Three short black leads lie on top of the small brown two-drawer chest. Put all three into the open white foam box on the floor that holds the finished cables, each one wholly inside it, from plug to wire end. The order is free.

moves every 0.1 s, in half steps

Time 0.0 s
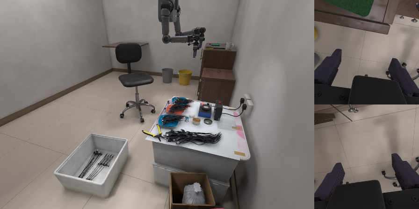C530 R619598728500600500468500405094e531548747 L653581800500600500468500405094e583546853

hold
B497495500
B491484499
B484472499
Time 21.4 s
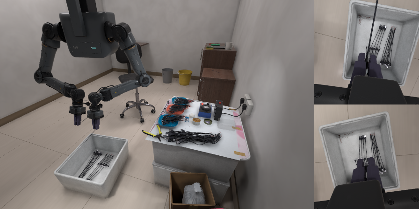C530 R361660459489594466403497524008e287590518 L396663452494597476403500524009e476595512

R500550502e502542498 L500548500e500540500
R500550500e502540498 L500550500e500540500
R500542498e500540498 L500544500e500540500
R500538500e500540500 L500538500e502540502
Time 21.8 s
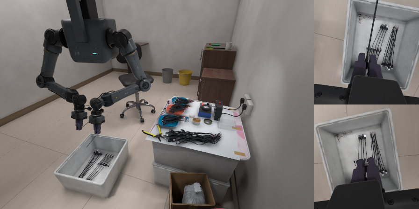C530 R361671459489593466403497524008e288599518 L397673452494597476403500524009e476604512

R500540500e500540500 L500538500e500540502
R500542502e500540500 L500540500e500540500
R500538500e500540500 L500540500e502540500
R500540500e500540500 L500540500e500540500
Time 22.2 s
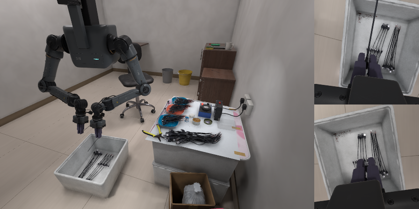C530 R361680459489594466403497524008e288609518 L397682452494597476403500524009e476613512

R500540500e500540500 L500538500e500540500
R500540500e502540500 L500540500e500540500
R500538500e500540500 L500540500e500540500
R500540500e500540500 L500540500e500540500
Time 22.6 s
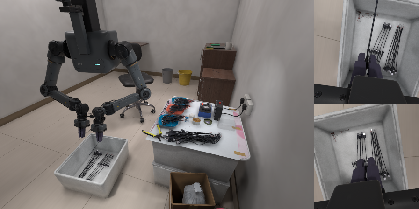C530 R361689459489594466403497524008e288617518 L397691452494597476403500524009e476622512

R500540500e500540500 L500538500e500540500
R500540500e500540500 L500540500e500540500
R500538500e500540500 L500538500e500540500
R500538500e500540500 L500538500e500540500
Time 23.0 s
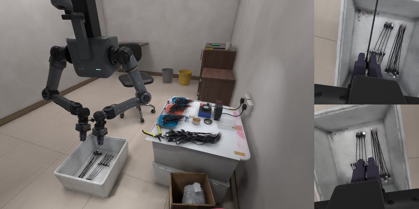C530 R361698459489594466403497524008e288626518 L397700452494597476403500524009e476631512

R500542500e500540500 L500542500e500540500
R500540500e500540500 L500540500e500540500
R500538500e500540500 L498538500e500540500
R500538500e500540500 L500538500e500540500
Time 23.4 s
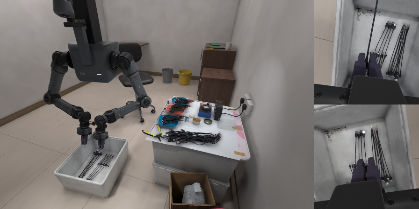C530 R361707459489594466403497524008e288635518 L396709452494597476403500524009e476640512

R500540500e500540500 L500540500e502540500
R500540500e500540500 L500540500e502540500
R500536500e500540500 L500536500e502540500
R500530500e500540500 L500530500e502540502
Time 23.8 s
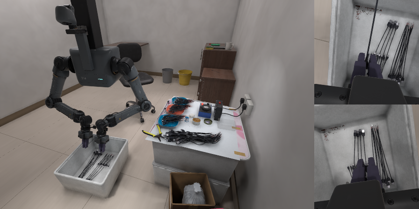C530 R361715459489594466403497524008e288644518 L396717452494597476403500524009e476649512

R500522502e500532502 L500522500e502532502
R500512500e500518500 L500514500e502516500
Re500504498 Le500504500
hold
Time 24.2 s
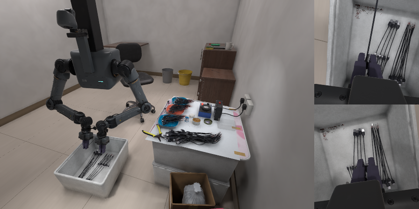C530 R361717460489594466403497524008e287649518 L396720452494597476403500524009e476653513

hold
hold
hold
R502532502 L503530506500496500500
R504564502500498500500 L505562511
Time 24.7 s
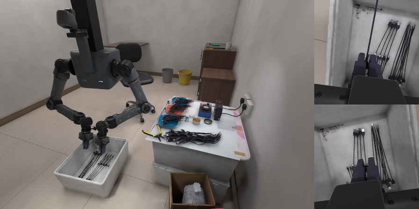C530 R361718459489594466403497524008e288649517 L396720452494597476403500524009e476653512

R506584503500496500500 L505584511498496502500
R504596502500496500500 L505596509498494502500
R502600500 L503600504
R500600500 L500600502
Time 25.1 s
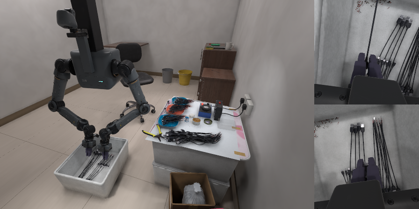C530 R362741460489593466403497522008e294651515 L398743454495597475402500520009e472655511

R500600502 L498600500
R500598502 L500598500
R500592500 L502592502
R500584500 L500582500
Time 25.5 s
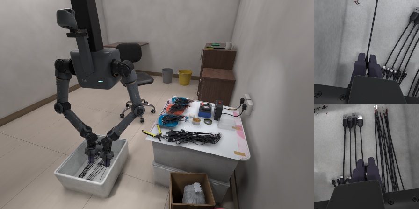C530 R362763460489593466403497522008e307655514 L398765454495597475402500520009e461657508

R500570502 L500570500
R500556502 L500556500
R500542500 L500540500
R500528500500500500520 L500528500500500500519
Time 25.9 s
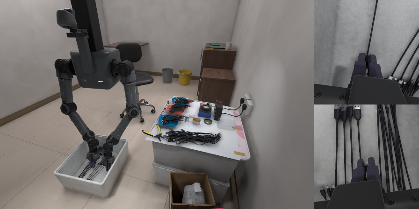C530 R362776460489593466402497522008e319656513 L397778454494597475402500520009e450658504

R500514500 L502514500
hold
L500500502
hold
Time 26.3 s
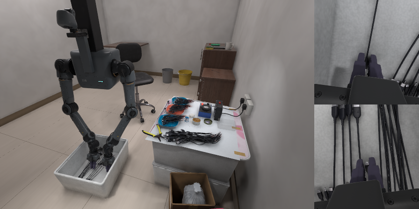C530 R362778460489593466402497522018e321656512 L398780454494597474402500520017e448658503

hold
hold
hold
hold
hold
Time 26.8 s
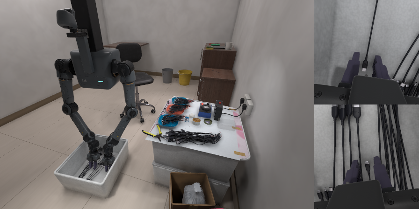C530 R362778460489593466402497522028e321656512 L397780454494597474402500520028e448658503

R498498500
hold
hold
hold
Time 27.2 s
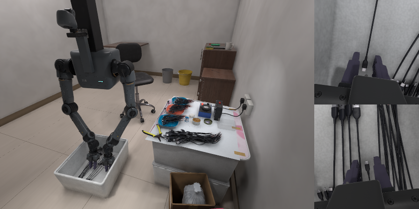C530 R361777460489593466402497522028e321656512 L397780454494597474402500520028e448658503

hold
R500468500 L500468500
R500434500e427494505 L500434500500500500503
R498414502e417488506 L500412500e572492523
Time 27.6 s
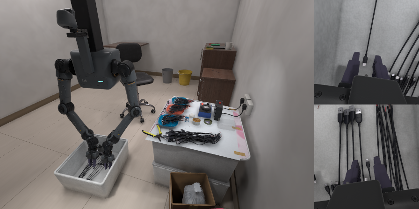C530 R362768460490593466402497522028e312656513 L398770454495597475402500520028e455658506

R498402500e422486508 L498402500500500500505e570490519
R500396498e431484507 L500396498
R500398498 L500398498500500500503
R500406498498500500500 L502406498502494502500
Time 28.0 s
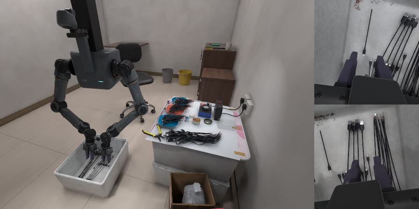C530 R362745460490593466402497522028e297652515 L398747454494597475402499520036e469656510

R498418498496500501500 L502418498504484502500
R495430495494498501500 L505430493503474504500
R493440493492498501500 L510442485505468507505
R491444489490500503500 L515448480505466509500
